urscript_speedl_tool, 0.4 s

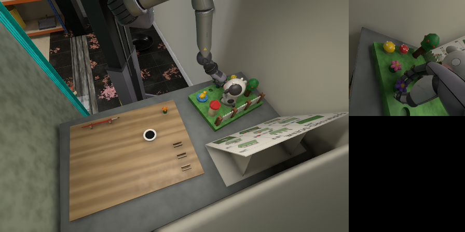R 248 652 625, 7 99 14, 92 -1 -40, 24, tips 13 20 104, 20 58 105, 6 57 105, -8 36 47. Base. Camera 702, 1 84 54, 100 -1 0

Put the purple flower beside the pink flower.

speedl(in_tool([0.000, 0.000, 0.000, 0.00, 0.00, 0.00]), a=5)
rq_move(155)
set_thumb([-0.003, -0.035, 0.007])
set_index([0.002, 0.024, 0.002])
set_middle([0.001, 0.022, 0.006])
set_ring([0.000, 0.000, 0.000])
set_base([0.000, 0.000, 0.000])
